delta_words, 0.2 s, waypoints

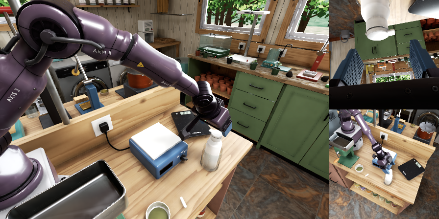R 168 330 410, 43 82 38, -66 0 75, 76. Camera 546, 0 55 83, 100 0 0

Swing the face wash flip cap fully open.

R right 4 down 5 away 3 close 4
